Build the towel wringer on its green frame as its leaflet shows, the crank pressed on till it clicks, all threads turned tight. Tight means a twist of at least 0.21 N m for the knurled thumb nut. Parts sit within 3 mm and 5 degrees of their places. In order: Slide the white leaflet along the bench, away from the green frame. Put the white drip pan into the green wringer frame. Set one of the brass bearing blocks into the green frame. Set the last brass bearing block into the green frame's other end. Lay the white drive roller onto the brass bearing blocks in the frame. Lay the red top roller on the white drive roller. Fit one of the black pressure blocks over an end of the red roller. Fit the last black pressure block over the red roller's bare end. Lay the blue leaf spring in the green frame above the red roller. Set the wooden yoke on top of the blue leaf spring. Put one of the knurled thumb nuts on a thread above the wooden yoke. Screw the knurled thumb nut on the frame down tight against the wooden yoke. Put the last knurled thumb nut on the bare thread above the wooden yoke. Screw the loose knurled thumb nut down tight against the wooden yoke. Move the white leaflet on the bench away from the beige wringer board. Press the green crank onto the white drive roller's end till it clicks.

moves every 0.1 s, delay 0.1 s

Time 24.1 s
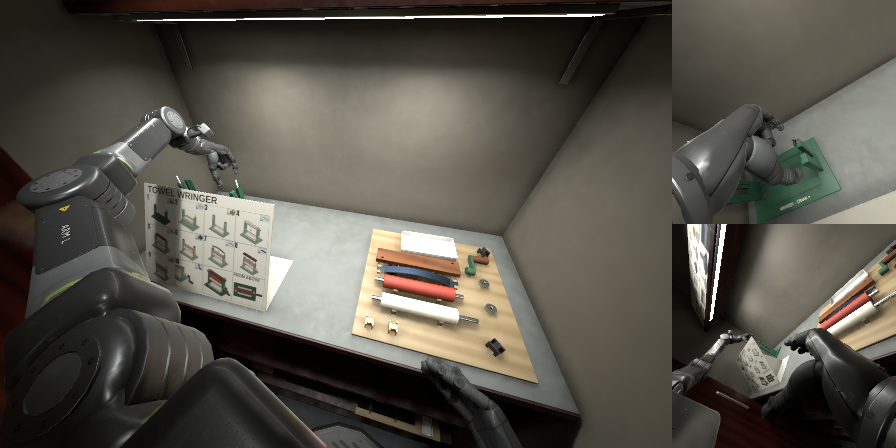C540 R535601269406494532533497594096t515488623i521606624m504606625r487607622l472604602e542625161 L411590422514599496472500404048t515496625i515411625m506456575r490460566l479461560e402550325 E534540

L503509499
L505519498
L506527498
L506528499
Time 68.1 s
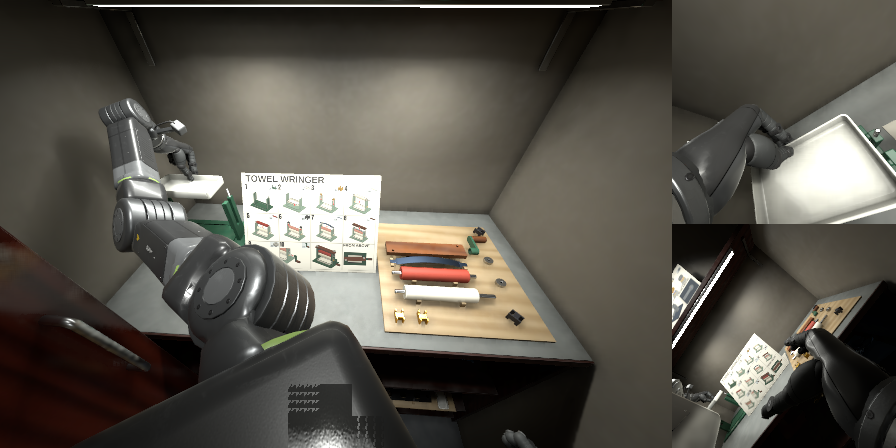C541 R550600248433494574574497567096t515488623i521606624m504606625r487607622l472604602e505625150 L386590413502600493496493400000t515460624i524449626m506449625r490457556l478458551e416569329 E563541

hold
hold
hold
L503498499
L504497499
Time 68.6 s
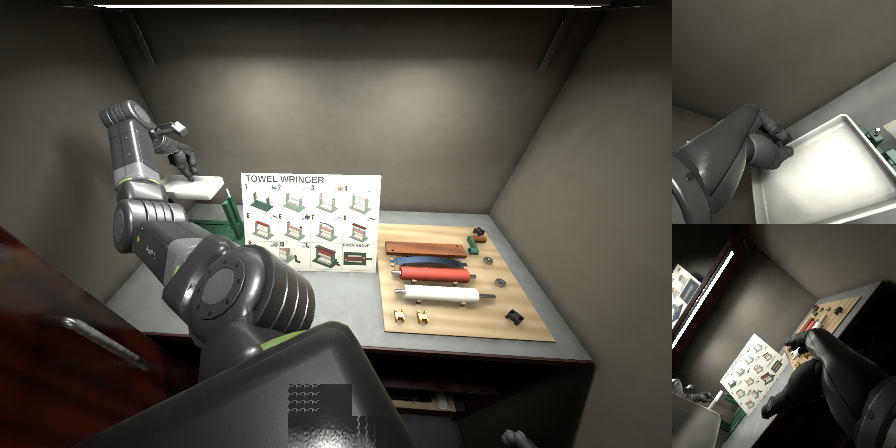C541 R550600248433494574574497567096t515488623i521606624m504606625r487607622l472604602e505625150 L386590413502600493497494400000t515460624i524449626m506449625r490457556l478458551e416569329 E563541

L504497499
hold
hold
L501514499
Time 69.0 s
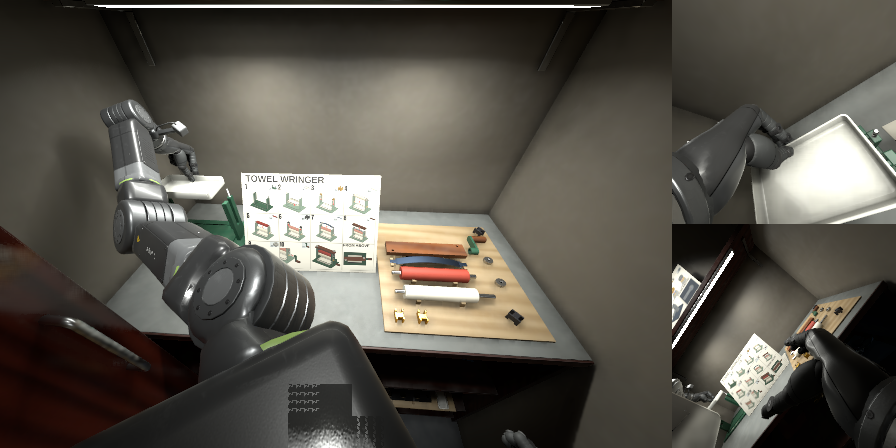C541 R550600248433494574574497567096t515488623i521606624m504606625r487607622l472604602e505625150 L386590413502600493497493400000t515460624i524449626m506449625r490457556l478458551e416569329 E563541

L500530499501501499500
L500543498
L501546499
L502548499
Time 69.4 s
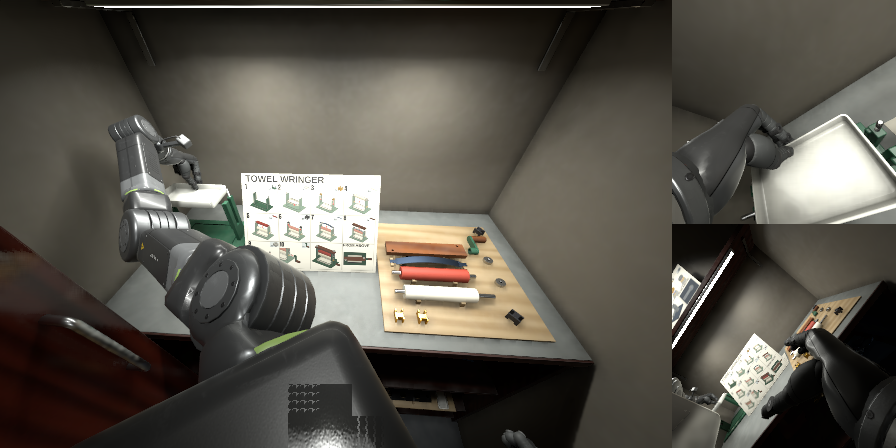C541 R550600248433494574574497567096t515488623i521606624m504606625r487607622l472604602e505625150 L386603413503600494496494400000t515460624i524449626m506449625r490457556l478458551e417577327 E563541

L502548499
L502548499
L502547498
L502540499
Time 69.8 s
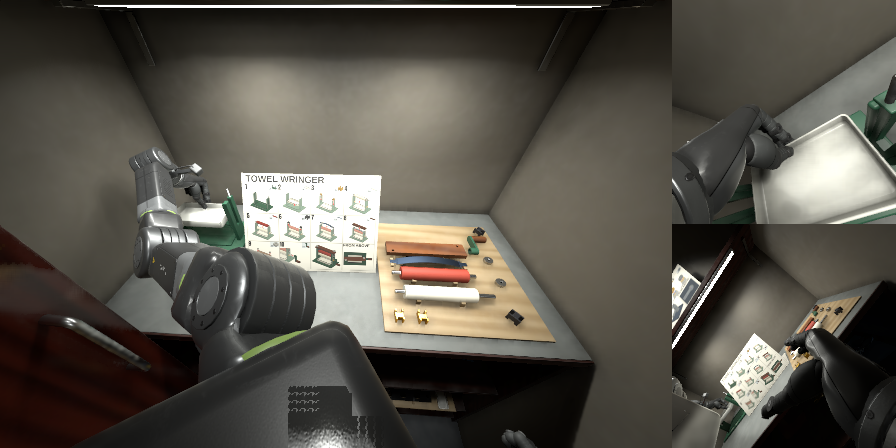C541 R550600248433494574574497567096t515488623i521606624m504606625r487607622l472604602e505625150 L386623413503600494496494400000t515460624i524449626m506449625r490457556l478458551e420586326 E563541

L502531499
L502517499
L502505499
hold
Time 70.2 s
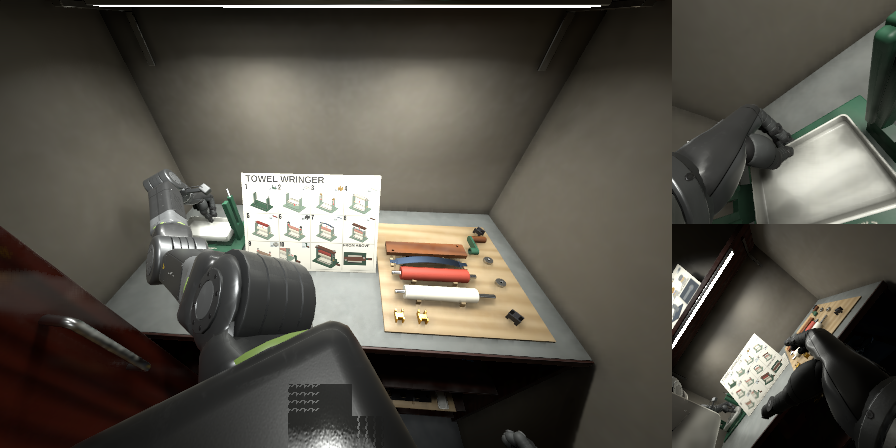C541 R550600248433494574574497567096t515488623i521606624m504606625r487607622l472604602e505625150 L386634413503600494496494400000t515460624i524449626m506449625r490457556l478458551e421589325 E563541

hold
hold
L502498499
L501500499
L501502499500499500500
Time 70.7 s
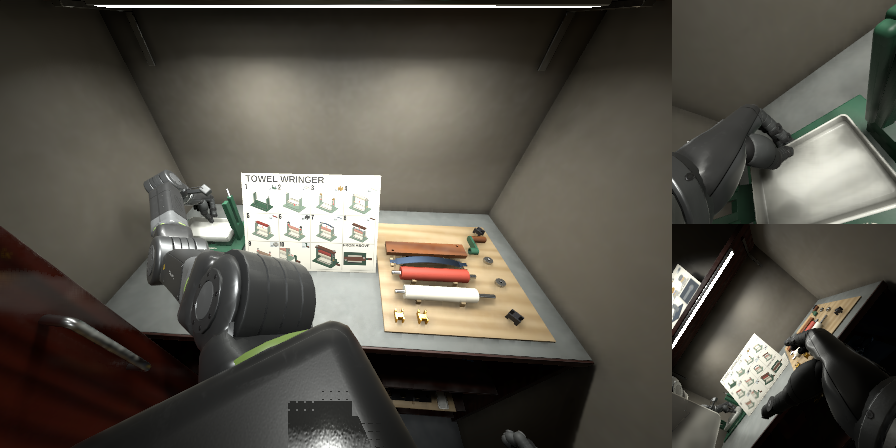C541 R550600248433494574574497567096t515488623i521606624m504606625r487607622l472604602e505625150 L386634413503600494496495400000t515460624i524449626m506449625r490457556l478458551e421589326 E563541

L501504499
L501504499
L501504499
L501504500
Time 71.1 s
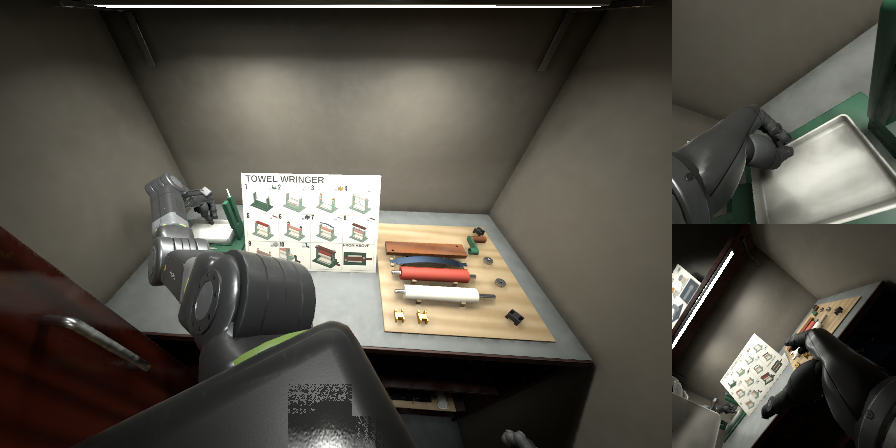C541 R550600248433494574574497567096t515488623i521606624m504606625r487607622l472604602e505625150 L386637413503600495497495400000t515460624i524449626m506449625r490457556l478458551e422589326 E563541

L502504500
L502504499
L502498499
hold
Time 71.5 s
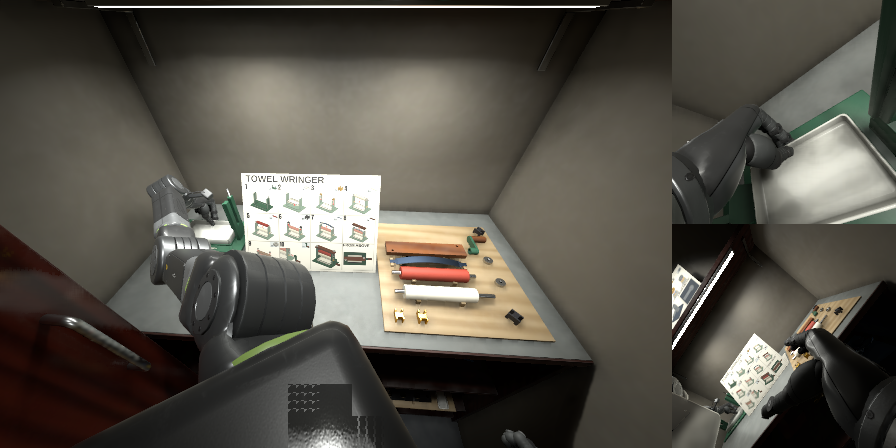C541 R550600248433494574574497567096t515488623i521606624m504606625r487607622l472604602e505625151 L385637413503600495496495400000t515461624i524449626m506449625r490457556l478458551e422589327 E563541

hold
hold
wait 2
Lt506467483i495518492m499514492
Lt502488496i498506498m499505498
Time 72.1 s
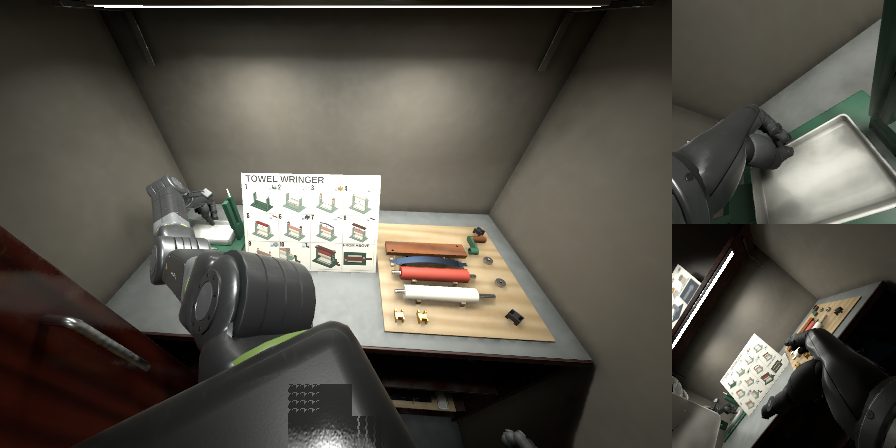C541 R550600248433494574574497567096t515488623i521606624m504606625r487607622l472604602e505625151 L386637413503600495497495400000t515461624i524449626m506449625r490457556l478458551e422589326 E563541

Lt500501500i500499500m501500500
Lt501501500m502499500
Lt501501499i501496501m501498500
Lt500501499i500496500m500497500
